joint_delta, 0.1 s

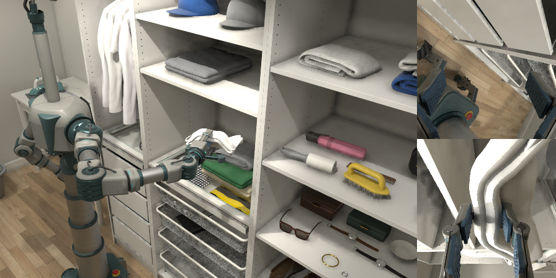R joints 79 116 -83 106 9 43 -7, 388 -529 1389, 85 53 2, 1 1 -100, 37. L joints -30 27 -16 77 123 -8 146, 210 297 681, 63 -27 -73, 56 -50 66, 96. Torso joints 551. Base. Camera -422 -1555 2133, 54 68 -50, 79 -62 0

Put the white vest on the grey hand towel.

R519508485589523335469463 L500500501499500499499500 B500500500
